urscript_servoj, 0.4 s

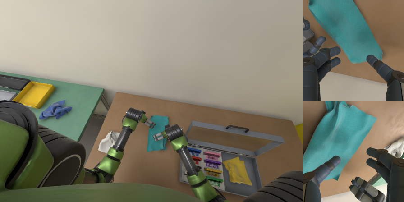R joints -34 -15 110 -14 -76 -89, 355 10 927, -3 52 -85, -65 64 42, 50, tips 0 -34 145, 12 33 147, -12 33 147. L joints -11 -13 108 -5 -69 -106, 434 86 934, 8 -57 -82, 60 68 -42, 50, tips 0 34 145, 12 -33 147, -12 -33 147. Torso joints 784. Base. Camera 100 13 1775, 52 10 -85, 19 -98 0
servoj([-0.5942, -0.2627, 1.9239, -0.2366, -1.3288, -1.5580]) # right
rq_move(154) # right
set_thumb([0.000, -0.034, 0.145]) # right
set_index([0.012, 0.033, 0.147]) # right
set_middle([-0.012, 0.033, 0.147]) # right
servoj([-0.1867, -0.2244, 1.8890, -0.0892, -1.2074, -1.8498]) # left
rq_move(154) # left
set_thumb([0.000, 0.034, 0.145]) # left
set_index([0.012, -0.033, 0.147]) # left
set_middle([-0.012, -0.033, 0.147]) # left
set_torso([0.784])
set_base([0.000, 0.000, 0.0000])

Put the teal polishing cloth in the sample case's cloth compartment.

servoj([-0.5800, -0.2318, 1.9052, -0.2429, -1.2399, -1.8533]) # right
rq_move(153) # right
set_thumb([0.000, -0.035, 0.145]) # right
servoj([-0.2457, -0.2296, 1.8994, -0.1115, -1.1374, -2.0770]) # left
set_thumb([0.000, 0.035, 0.146]) # left
set_base([0.000, 0.000, 0.0001])
